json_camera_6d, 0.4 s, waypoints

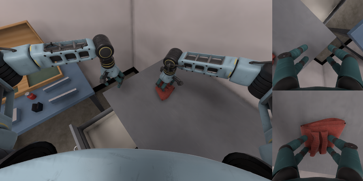R 179 -36 654, 9 46 88, -78 58 -23, 50, tips 19 -33 131, 19 33 131, -19 33 131, -19 -33 131. L -122 -46 580, 0 52 85, -97 -20 12, 50, tips 19 33 131, 19 -33 131, -19 -33 131, -19 34 131. Base. Head 3 58. Camera 787, 0 -52 -85
{"right": {"position": [0.179, -0.036, 0.654], "rotation": [0.621, 0.667, -0.412, -0.779, 0.584, -0.230], "gripper": 0.050, "thumb": [0.019, -0.033, 0.131], "index": [0.019, 0.033, 0.131], "middle": [-0.019, 0.033, 0.131], "ring": [-0.019, -0.033, 0.131]}, "left": {"position": [-0.122, -0.046, 0.580], "rotation": [-0.230, 0.830, -0.508, -0.973, -0.196, 0.121], "gripper": 0.050, "thumb": [0.019, 0.033, 0.131], "index": [0.019, -0.033, 0.131], "middle": [-0.019, -0.033, 0.131], "ring": [-0.019, 0.034, 0.131]}, "base": [0.000, 0.000, 0.000], "head": [0.050, 1.019]}

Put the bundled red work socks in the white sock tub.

{"right": {"position": [0.163, -0.027, 0.644], "rotation": [0.615, 0.668, -0.418, -0.786, 0.559, -0.264], "gripper": 0.050, "thumb": [0.019, -0.033, 0.131], "index": [0.019, 0.034, 0.131], "middle": [-0.019, 0.033, 0.131], "ring": [-0.019, -0.033, 0.131]}, "left": {"position": [-0.122, -0.046, 0.580], "rotation": [-0.231, 0.830, -0.507, -0.973, -0.196, 0.122], "gripper": 0.050, "thumb": [0.019, 0.034, 0.131], "index": [0.019, -0.033, 0.131], "middle": [-0.019, -0.034, 0.131], "ring": [-0.019, 0.033, 0.131]}, "base": [0.000, 0.000, 0.000], "head": [0.050, 1.017]}
